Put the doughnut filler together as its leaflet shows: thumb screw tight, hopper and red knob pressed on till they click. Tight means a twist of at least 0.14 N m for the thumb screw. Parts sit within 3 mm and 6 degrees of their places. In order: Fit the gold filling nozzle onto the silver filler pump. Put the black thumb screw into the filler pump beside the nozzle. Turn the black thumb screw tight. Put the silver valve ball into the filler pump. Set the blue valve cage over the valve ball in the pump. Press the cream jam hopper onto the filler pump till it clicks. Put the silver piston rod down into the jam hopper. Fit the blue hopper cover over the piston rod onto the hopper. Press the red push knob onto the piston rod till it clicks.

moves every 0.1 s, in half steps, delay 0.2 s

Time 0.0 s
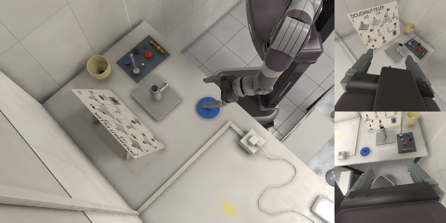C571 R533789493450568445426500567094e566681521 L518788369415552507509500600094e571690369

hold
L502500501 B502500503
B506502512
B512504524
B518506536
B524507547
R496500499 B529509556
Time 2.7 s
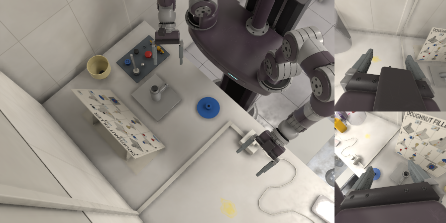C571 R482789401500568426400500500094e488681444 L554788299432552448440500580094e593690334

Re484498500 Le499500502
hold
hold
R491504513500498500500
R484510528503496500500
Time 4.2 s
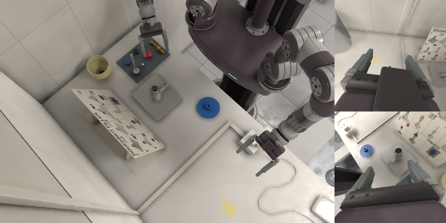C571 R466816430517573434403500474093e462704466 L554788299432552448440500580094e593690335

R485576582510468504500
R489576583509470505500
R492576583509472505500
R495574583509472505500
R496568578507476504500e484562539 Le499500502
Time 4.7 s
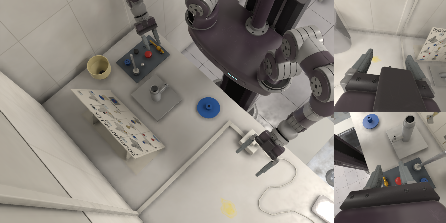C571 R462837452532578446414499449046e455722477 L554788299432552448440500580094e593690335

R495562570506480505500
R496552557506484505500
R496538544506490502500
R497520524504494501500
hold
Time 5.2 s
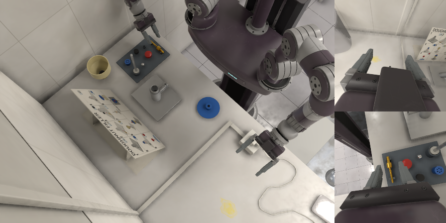C571 R461853470538581456425499434046e453738486 L554788299432552448440500580094e593690335

hold
hold
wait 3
R501498498
hold
hold
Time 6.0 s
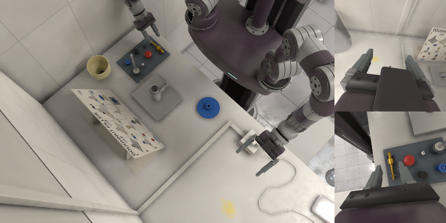C571 R461855472539582458426500433046e453741487 L554788299432552448440500580094e593690335

hold
R503518500500500500482
R503538500499498502500
R501552498
R500556500500498500500
R501548498
R501534498
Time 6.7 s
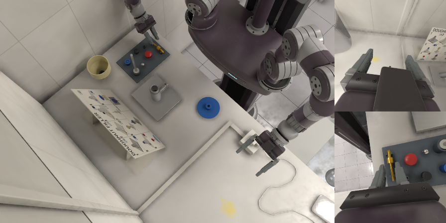C571 R461862472539582457427499432028e453748487 L554788299432552448440500580094e593690335

R500516500
hold
hold
R501498498502500501472
hold
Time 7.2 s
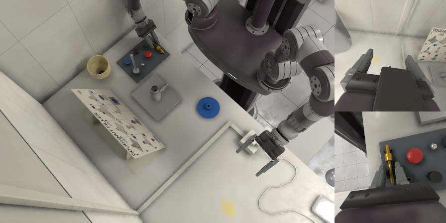C571 R461869472539582458427500432028e453756486 L554788299432552448440500580094e593690335

hold
hold
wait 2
R500480500500504500500
R501462498498510499500
R507456485501520496500
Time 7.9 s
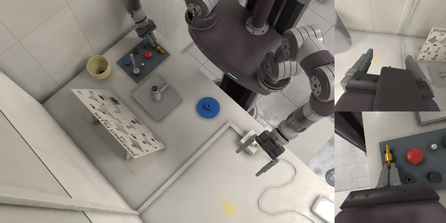C571 R461869472539582458427500432006e453756486 L554788299432552448440500580094e593690335

R515462468501530493500
R518472458502534491500
R520478456502536491500
R520482456502536491500
R520484456501536493500
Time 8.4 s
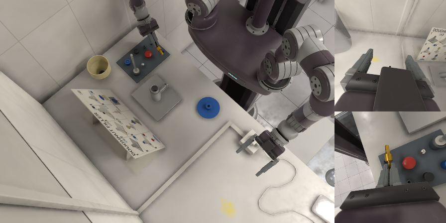C571 R463860465532581451413505451006e454746487 L554788299432552448440500580094e593690335

R518486458499536492500
R518486460499536492500
R520488462499536492500
R521488463499534492500
R520488465499534492500
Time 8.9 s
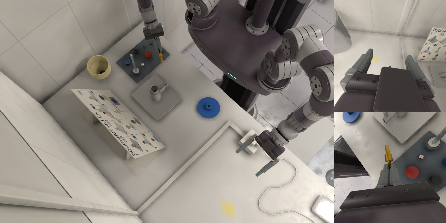C571 R468857454520580443402512482006e456742487 L554788299432552448440500580094e593690335

R523486464499536492500
R525486466498536490500
R525488468498534490500
R526488467498534490500
R528486468498536490500
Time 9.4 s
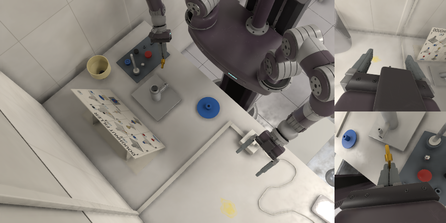C571 R474854445507578438403520514006e461741488 L554788299432552448439500580094e593690335

R532486469498536490500
R536486468497534492500
R543484463495532490500
R550486461495532488500
R551502460493528486500e545532518
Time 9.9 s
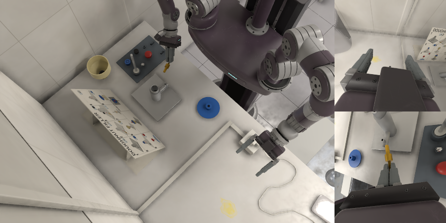C571 R482851436494577436415529543006e469741489 L554788299432552448439500580094e593690335

R546520463493524486500e545550518
R528532477496526489500e548554518 Le501500496
R507534492498528493500
R498522499498518496500
R500508500
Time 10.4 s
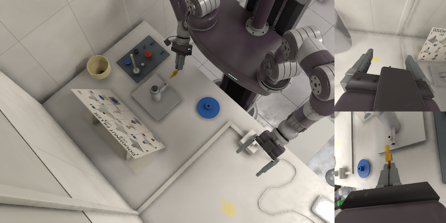C571 R493855428484574435432540562006e482751493 L554788299432552448440500580094e593690335

hold
hold
R498516499500502500500
R497534495
R491536486
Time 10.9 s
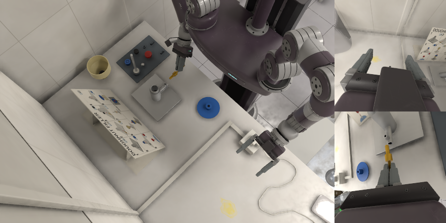C571 R493857428482574436436541565006e486754495 L554788299432552448440500580094e593690334

R484528481502502501500
R478514476
R473504474
R473500474501500498500
R473500479
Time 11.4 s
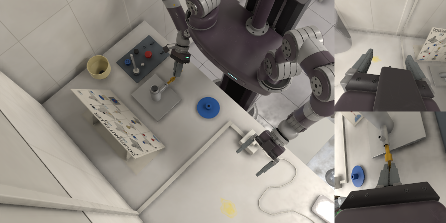C571 R489864423481574436437541566006e479762487 L554788299432552448439500580094e593690335

R482500487
hold
hold
hold
R500500503502502501539
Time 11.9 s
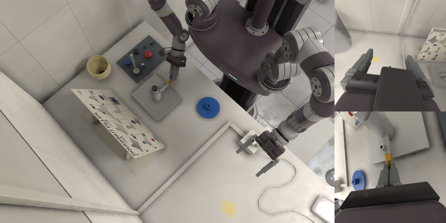C571 R484864419481574436437541566006e468761473 L554788299432552448440500580094e593690334

hold
hold
hold
R500498500
hold
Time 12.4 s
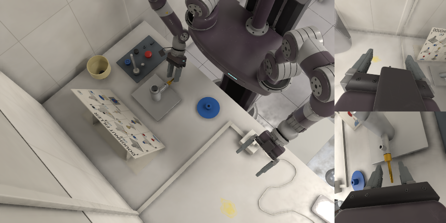C571 R484864419480574436437541567045e468761474 L554788299432552448440500580094e593690334

hold
hold
R500478500
R497458503500502500500
R487454515500512503500
R474460527500524503500
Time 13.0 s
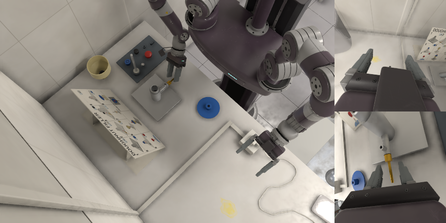C571 R484863419480575436438541567045e468759474 L554788299432552448440500580094e593690334

R464470538500532506500
R460478542500536506500
R458482546502536504500
R454482547503536505500
R453484552503536505500
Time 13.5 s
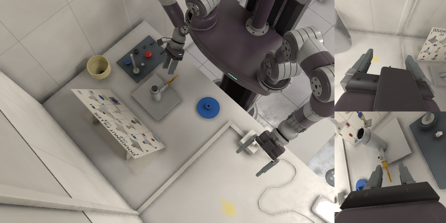C571 R478853427465574443452538579045e473750482 L554788299432552448440500580094e593690334

R450484557506536505500e516472503
R444482565506536505500e515462486 Le500500497
R435480568508534507500e514456472 Le499500502
R427478569509528508500e499456465 Le498500506
R417476565512522508500e483458464 Le498500506
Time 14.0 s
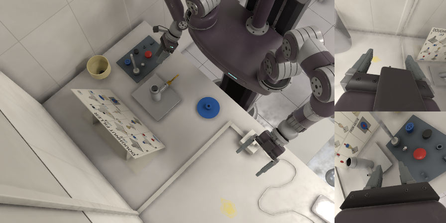C571 R464849442445574461479533592045e478743484 L554788299432552448440500580094e593690334

R410474557513514506500e476460461
R405474545513508506500e479462458
R402474534513502506500e480468456
R399474521512496505500
R399474510512492505500
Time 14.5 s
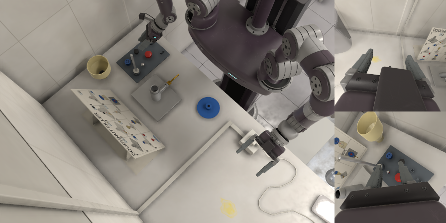C571 R442842458435573479494523597045e474732475 L554788299432552448440500580094e593690335

R398478502513490506500
R395484499513490506500
R396492497512490505500
R408518497512492505500
R423544497510492506500
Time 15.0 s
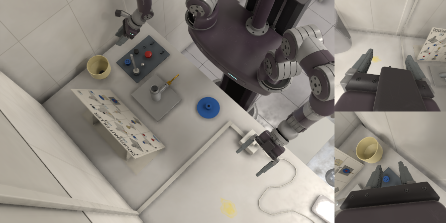C571 R414836460433572482487512598045e466727465 L554788299432552448440500580094e593690335

R453566499509494505500
R483576501509498502500
R502570501506500502500
R506554502506500502500
R507532501
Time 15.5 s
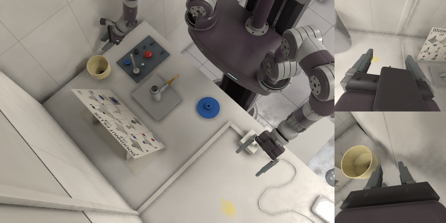C571 R396849459432571484481503598045e458742462 L554788299432552448440500580094e593690335

hold
hold
hold
hold
hold
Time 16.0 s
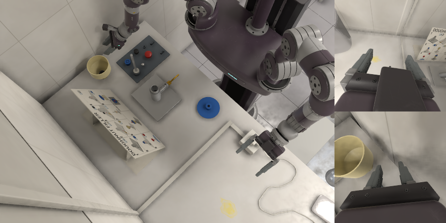C571 R397856459431571486481500598045e458750462 L554788299432552448440500580094e593690335

hold
R502498501
hold
R502498501
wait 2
B497503500
B489511499
B478522498
B469531497
R513490501 B463537497
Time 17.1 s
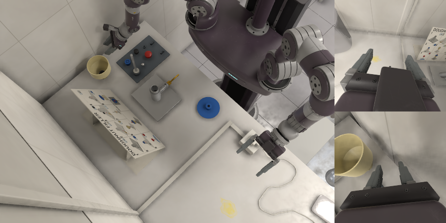C571 R398857460431571486481500598045e460750462 L555788299432553448440501580094e596690335

B461538496
B464535496
B472528497
B483518499
hold
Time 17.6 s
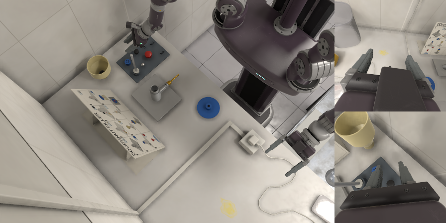C571 R427856462430571487482500598045e487750463 L582788299431552449441500580094e621690335

hold
hold
hold
hold
hold
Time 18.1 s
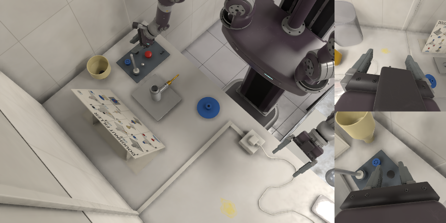C571 R432857462431571487482500598045e493750463 L586788299431552449441500581094e626690334

hold
hold
hold
hold
R507508498
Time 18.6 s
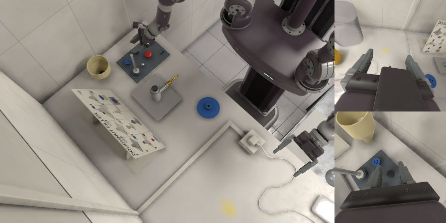C571 R432857462431571487482500598045e493750463 L587788299431552449441500581094e627690334

R511520494
R510530495
R504534498
R503530500
R500520500
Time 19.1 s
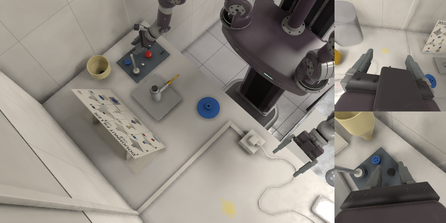C571 R433861461431571487482500598045e493754463 L587788299431552449441500581094e627690334

R503508500
hold
hold
R500498500502500501460
R500498500500500500460
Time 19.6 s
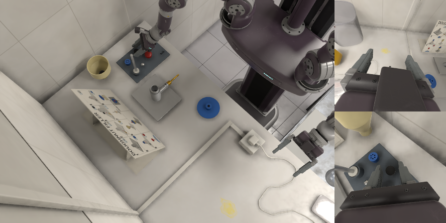C571 R434866461431571487482500598045e493759462 L587788299431552449441500581094e627690334

R500498500500500500460
R502498501
hold
hold
hold
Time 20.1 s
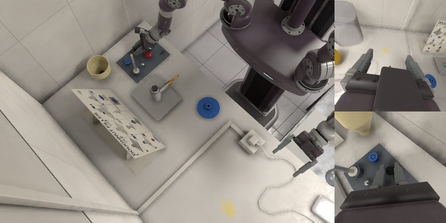C571 R434866461431571488482500598024e493759462 L587788299431552449441500581094e627690334

R500476500
R501452498
R508430491500492500500
R518422476499482502500
R535436451497470500500
R550462430497462500500
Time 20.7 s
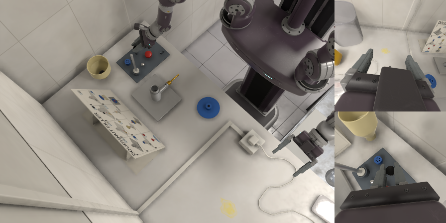C571 R435855460431571485479499598024e494750462 L587788299431552449441500581094e626690334

R558480421497460500500
R560490422500460500500
R558494424500460500500
R559498426497458500500
R559500429497458500500
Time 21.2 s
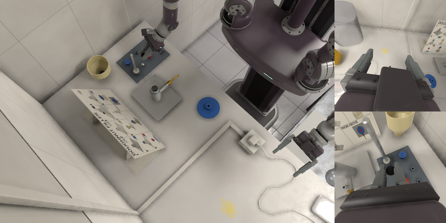C571 R448847441439571464449499586024e496739460 L587788299431552449441500581094e627690334

R556500432497460500500
R553498432498460499500
R555500434498458499500
R556500435499458502500
R556500435497460500500
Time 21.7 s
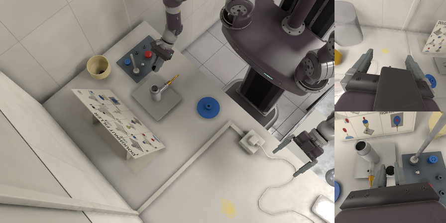C571 R462848423456571445421500562024e496738455 L587788299431552449441500581094e626690334

R550500443498466499500
R542500454500472500500
R525498474500482500500
hold
R503498500
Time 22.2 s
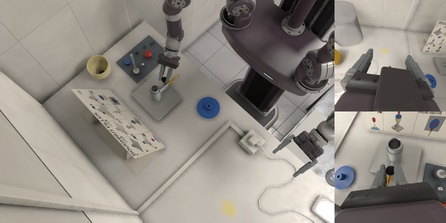C571 R474848408475571434407499536024e495739447 L587788298431552449441500581094e626690334

hold
R500500500
R498506499
R497512495
R498516496
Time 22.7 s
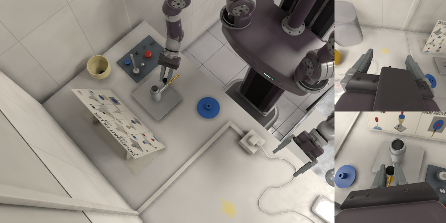C571 R475848408476571434406500534024e495739447 L587788299431552449441500581094e627690334

R500518500
R502518501
R502516501
R502510501
hold
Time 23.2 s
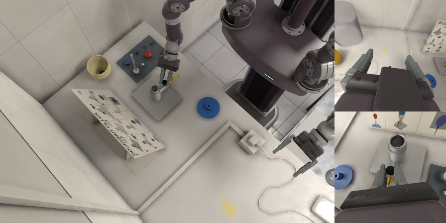C571 R474853407476571434406500534024e494743446 L587788299431552449441500581094e627690334

hold
hold
R499502502500500500512
R499504502501500498500
R499506502514500493500
R502504504526500491500
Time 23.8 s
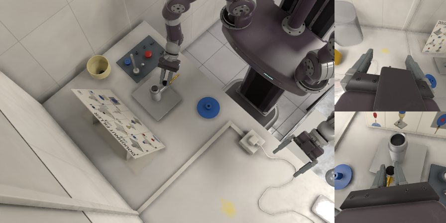C571 R474854407476571434406500534029e494745446 L587788298431552449441500581094e627690334

R502504504533500489500
R503504503535500488500
R503502505535500488500
R503500505535498488500
R500500506532498488500
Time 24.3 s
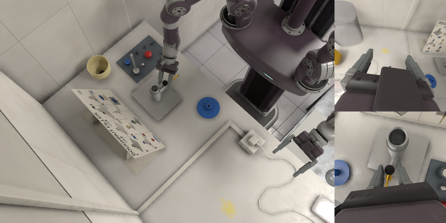C571 R474856408482585451406500534036e494738438 L587788298431552449441500581094e626690334

R503502505532500488500
R503500505535500488500
R503500505535500488500
R500498506533500489500
R500498506529498491500
